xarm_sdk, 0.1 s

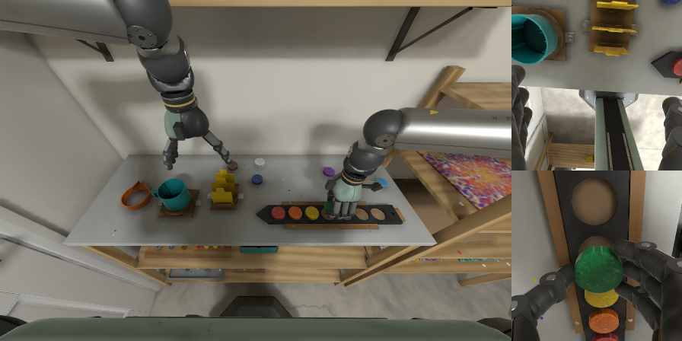R 437 -261 61, 0 0 -100, -100 0 0, 43, tips 0 -29 145, 23 24 146, 0 32 147, -23 24 146. L 462 150 256, 0 0 -100, 0 -100 0, 126, tips 0 76 145, 23 -74 147, 0 -74 147, -23 -74 147. Base. Camera 134 0 568, 68 0 -74, 0 -100 0
right.set_servo_cartesian([437.0, -261.4, 60.5, 179.7, 0.2, -89.8])
right.set_gripper_position(291)
right.move_thumb(0.0, -29.3, 144.8)
right.move_index(23.0, 24.3, 145.8)
right.move_middle(0.0, 31.5, 146.6)
right.move_ring(-23.0, 24.3, 146.1)
left.set_servo_cartesian([461.8, 150.3, 255.5, -180.0, 0.1, 0.0])
left.set_gripper_position(850)
left.move_thumb(0.0, 75.7, 144.9)
left.move_index(23.0, -74.0, 146.6)
left.move_middle(0.0, -74.0, 146.6)
left.move_ring(-23.0, -74.0, 146.6)
base.move(0.0, 0.0, 0.0)

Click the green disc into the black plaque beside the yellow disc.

right.set_servo_cartesian([437.0, -261.3, 60.7, 179.7, 0.2, -89.8])
right.set_gripper_position(190)
right.move_thumb(0.0, -24.3, 143.7)
right.move_index(23.0, 24.0, 145.9)
right.move_middle(0.0, 23.6, 145.6)
right.move_ring(-23.0, 24.6, 146.2)
left.set_servo_cartesian([461.7, 150.4, 255.6, -180.0, 0.1, 0.0])
base.move(0.1, 0.0, 0.0)
